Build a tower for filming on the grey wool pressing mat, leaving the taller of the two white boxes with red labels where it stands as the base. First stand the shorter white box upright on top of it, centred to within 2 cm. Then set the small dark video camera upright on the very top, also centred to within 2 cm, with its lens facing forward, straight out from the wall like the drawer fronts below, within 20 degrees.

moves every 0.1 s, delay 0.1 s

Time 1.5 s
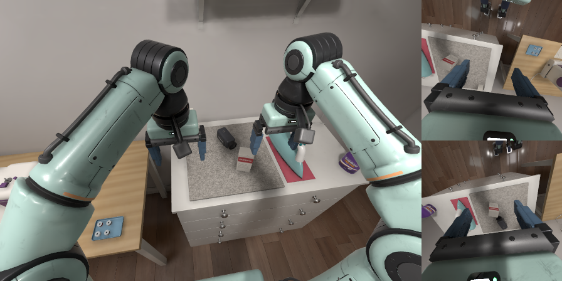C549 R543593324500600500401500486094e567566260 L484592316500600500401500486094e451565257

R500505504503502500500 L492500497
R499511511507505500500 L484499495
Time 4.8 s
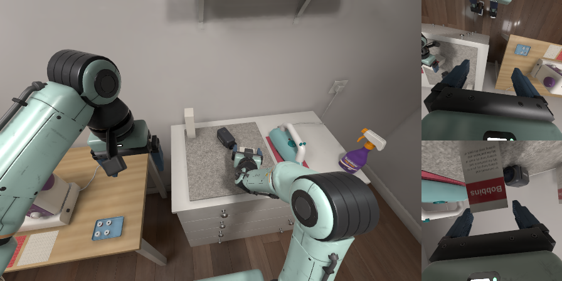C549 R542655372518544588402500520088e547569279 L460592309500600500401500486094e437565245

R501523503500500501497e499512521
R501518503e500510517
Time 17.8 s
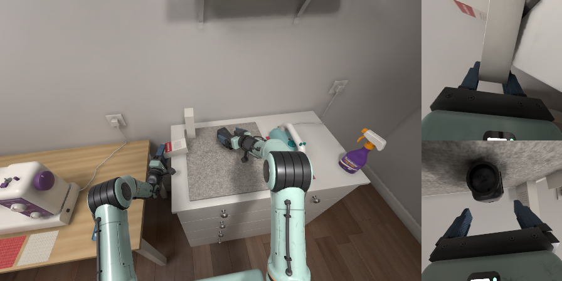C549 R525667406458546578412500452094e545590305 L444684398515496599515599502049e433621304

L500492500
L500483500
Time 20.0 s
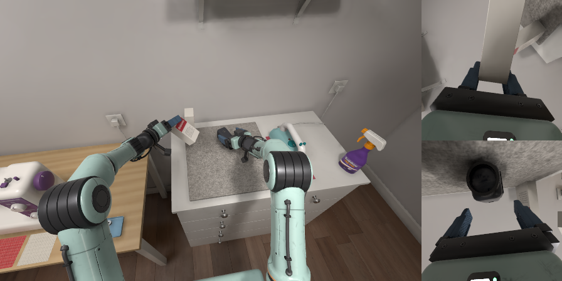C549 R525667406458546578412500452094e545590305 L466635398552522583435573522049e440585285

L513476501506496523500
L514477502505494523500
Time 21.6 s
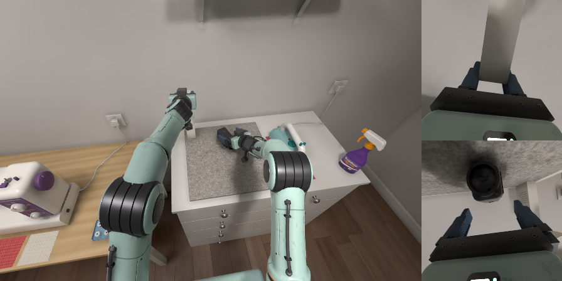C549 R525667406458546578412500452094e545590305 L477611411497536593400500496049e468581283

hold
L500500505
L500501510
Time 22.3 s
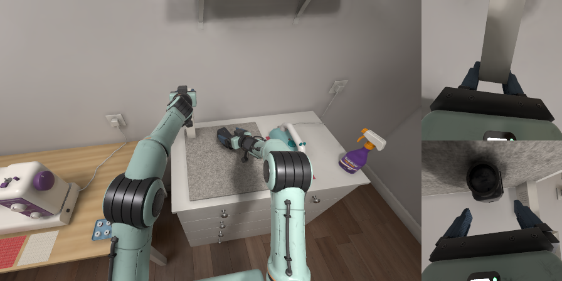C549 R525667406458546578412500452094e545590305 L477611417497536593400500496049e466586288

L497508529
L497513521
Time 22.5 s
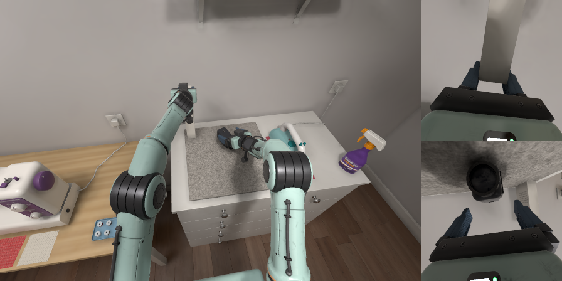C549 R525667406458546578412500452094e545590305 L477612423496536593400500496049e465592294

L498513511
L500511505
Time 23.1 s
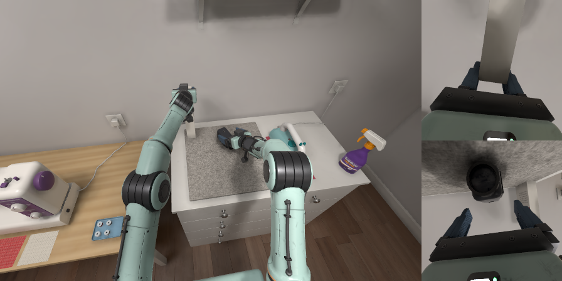C549 R525667406458546578412500452094e545590305 L476617428497536593400501496049e465601300

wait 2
L500501500
hold
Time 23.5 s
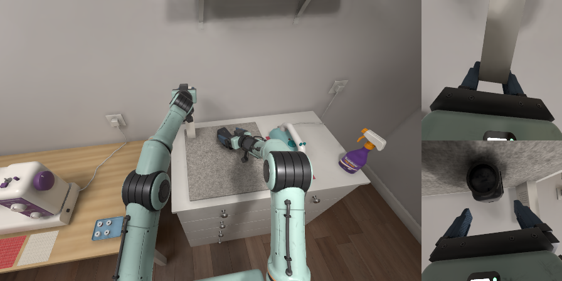C549 R525667406458546578412500452094e545590305 L476617428497536593400500496049e465601300

L500502500
L501502500
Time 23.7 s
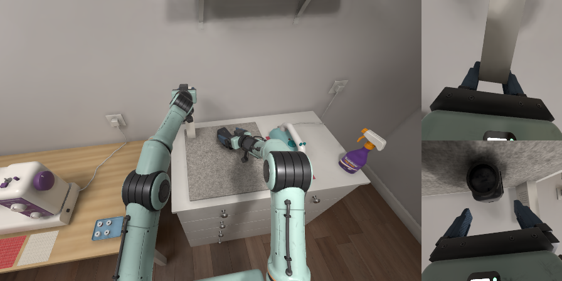C549 R525667406458546578412500452094e545590305 L476617428497536593400500496049e465601300

L501502500
L501503500
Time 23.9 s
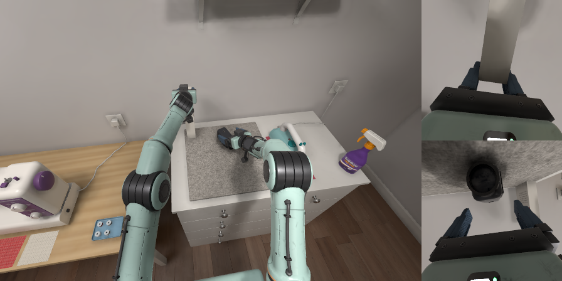C549 R525667406458546578412500452094e545590305 L476618428496536593400500496049e465601300

hold
L500503500
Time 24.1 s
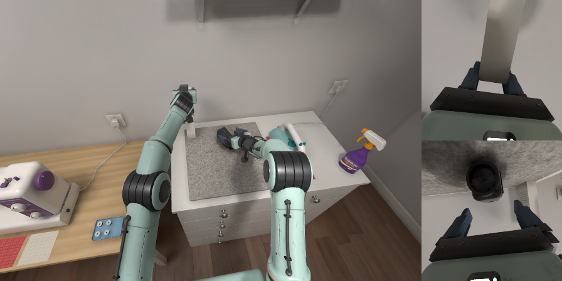C549 R525667406458546578412500452094e545590305 L476618428496536593400500496049e465601300

L500499500
hold
hold
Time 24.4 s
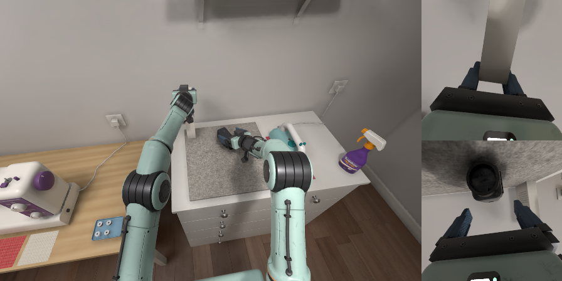C549 R525667406458546578412500452094e545590305 L476618428496536593400500496049e465601300

hold
hold
hold
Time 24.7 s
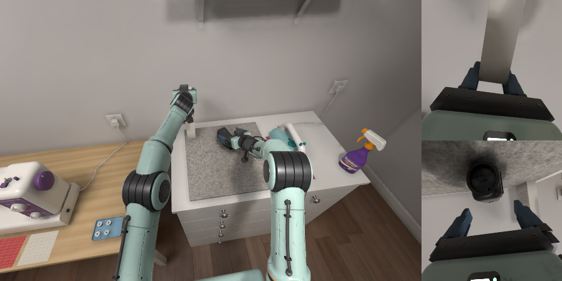C549 R525667406458546578412500452094e545590305 L476618428497536593400500496049e465601300

L500500500500500500540
L500500500500500500540
L500500500500500500537
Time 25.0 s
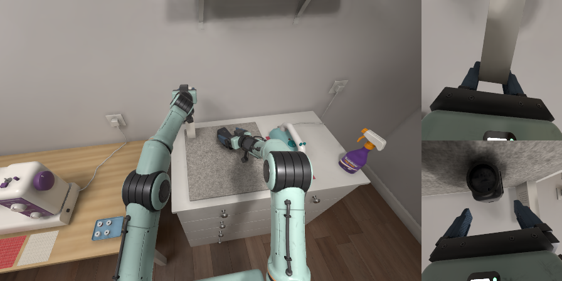C549 R525667406458546578412500452094e545590305 L476618428497536593400500496049e465601300

hold
hold
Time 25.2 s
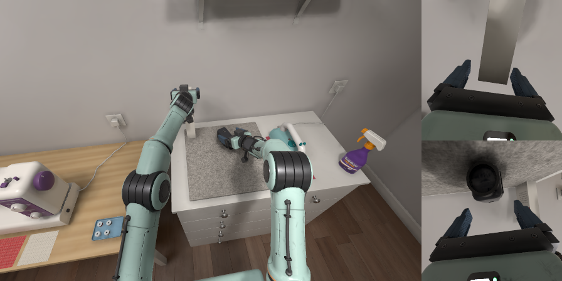C549 R525667406458546578412500452094e545590305 L476618428497536593400500496089e465601300

hold
hold
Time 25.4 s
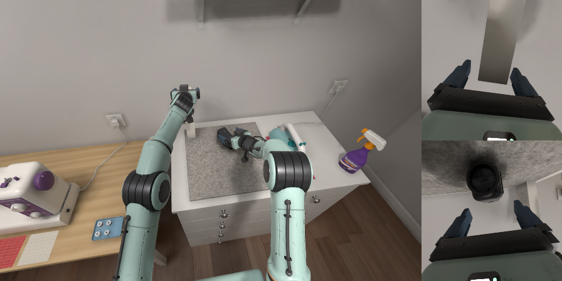C549 R525667406458546578412500452094e545590305 L476618428497536593400500496093e465601300

hold
L500499497
L500498491
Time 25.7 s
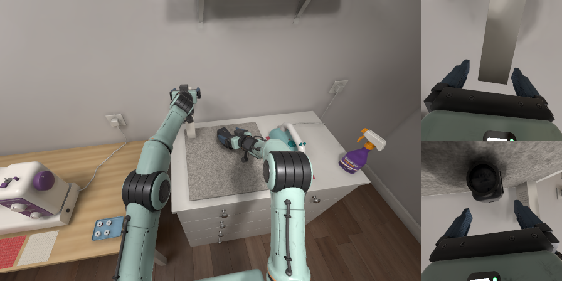C549 R525667406458546578412500452094e545590305 L476618428497536593400500496094e465601300

L501495482
L502492471
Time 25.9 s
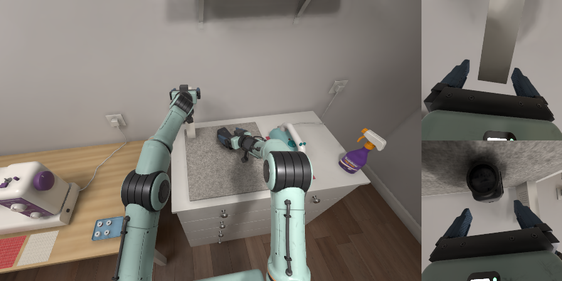C549 R525667406458546578412500452094e545590305 L476618427497536593400500496094e465599299

L502490462
L500489456
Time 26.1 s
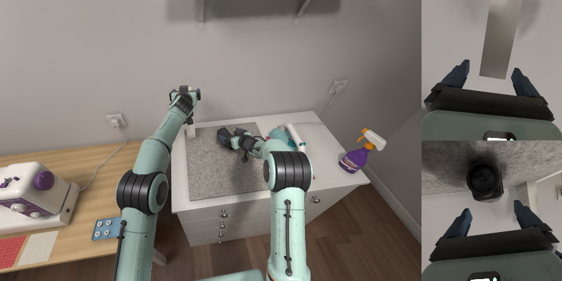C549 R525667406458546578412500452094e546590305 L477617423497536593400500496094e465593295

L492492454499501500500
L480495454499502500500
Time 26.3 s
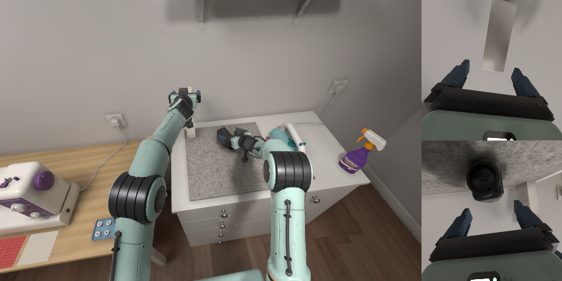C549 R525667406458546578412500452094e545590305 L477615418497536593400500496094e467585288

L467501456499504500500
L457506459499506500500e490474465
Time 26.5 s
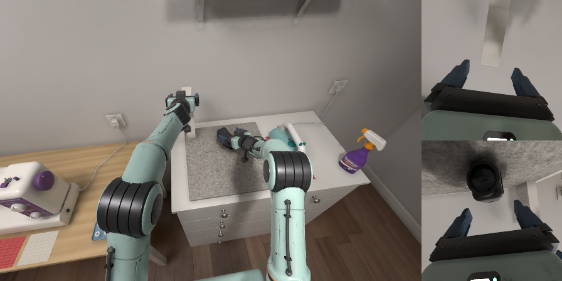C549 R525667406458546578412500452094e545590305 L475613409498536593400500497094e467579281

L450509461499509500500e476479470
L446510463500511500500e461483474
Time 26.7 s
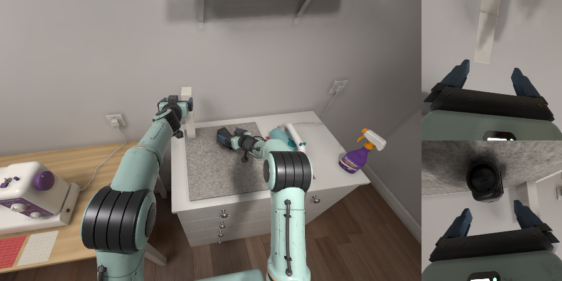C549 R525667406458546578412500452094e545590305 L468614402501536593400500501094e466574274

L446511464500512499500
L446511464500512500500
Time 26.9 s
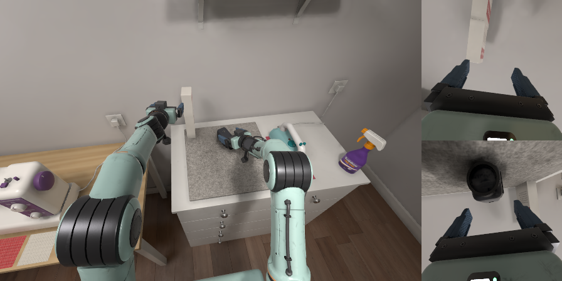C549 R525667406458546578412500452094e545590305 L462615397504536593400500505094e461571270

L451510466500510500500
L457508470500508500500
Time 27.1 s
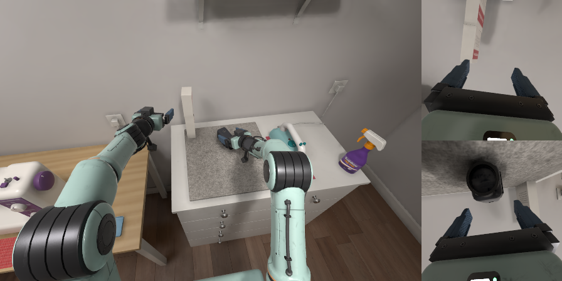C549 R525667406458546578412500452094e546590305 L452616391511536593401500512094e453569266

L466507476499506500500
L474505483499504500500
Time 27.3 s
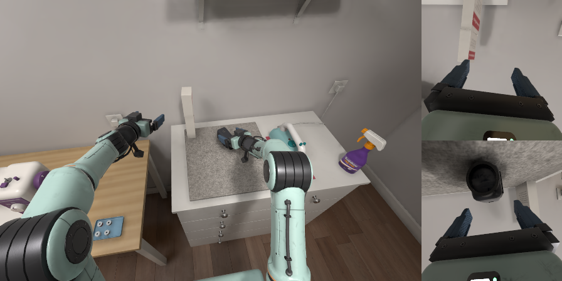C549 R525667406458546578412500452094e546590305 L442618384517536592402500519094e446568263

L484503489
L492501494500501500500
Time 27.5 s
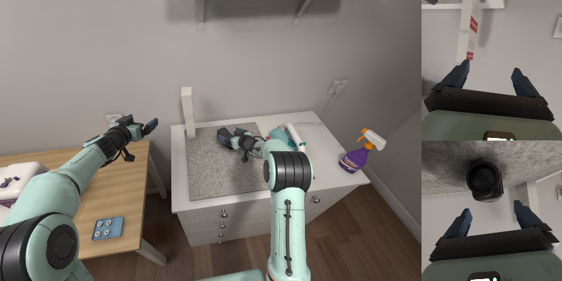C549 R525667406458546578412500452094e546590305 L437619381520536591402500521094e443568261

L497501498
hold
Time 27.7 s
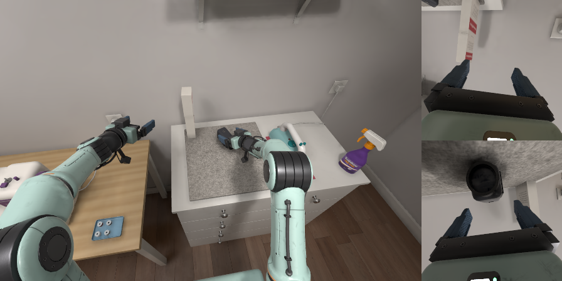C549 R525667406458546578412500452094e546590305 L436619380521536591402500522094e442568260

hold
hold
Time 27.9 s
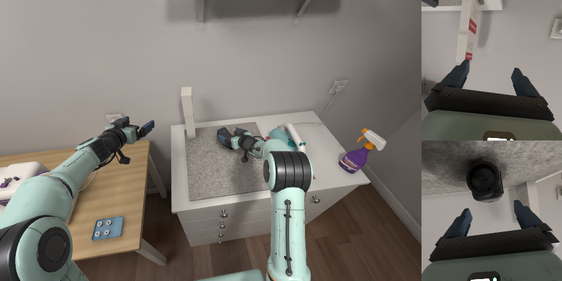C549 R525667406458546578412500452094e545590305 L435620380521536591402500522094e441568260

R500506501
R500512502
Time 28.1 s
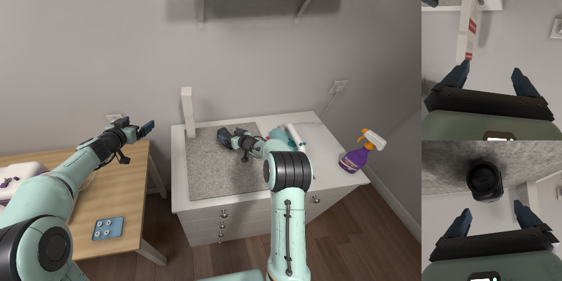C549 R525667406458546578412500452094e545590305 L435620380521536591402500522094e441568260

R499520503 L500500500
R498524504500500500494
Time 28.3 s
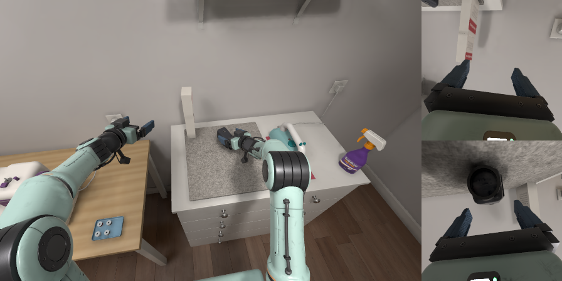C549 R525669407458546578412500452094e545591306 L435620380521536591402500522094e441568260

R498523503
R499519503
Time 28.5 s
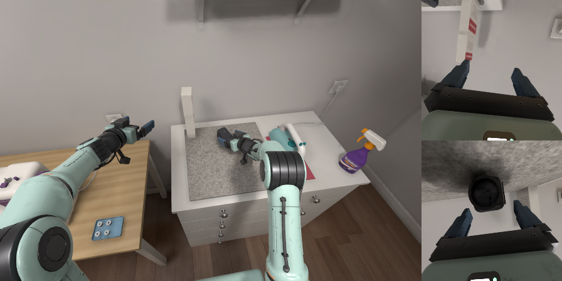C549 R525672407458546578412500452093e544593307 L435620380521536591402500522094e441568260

R500511502500500500494
R500505501
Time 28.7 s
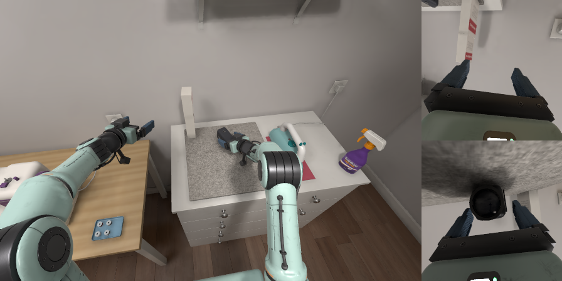C549 R525676408458546578412500452088e544596309 L435620380521536591402500522094e441568260

R500502500500500500494
hold
